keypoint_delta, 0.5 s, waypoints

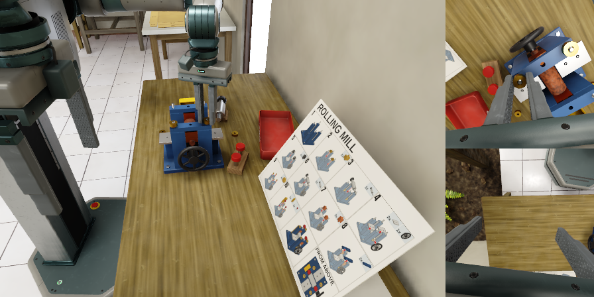R -219 286 315, 0 100 0, 2 0 100, 128. L -45 445 700, 0 100 0, -95 0 30, 22. Base. Camera 1424, 0 62 79, 100 0 0

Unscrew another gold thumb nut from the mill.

R500500500 L500501501496500523504500476 B500500500
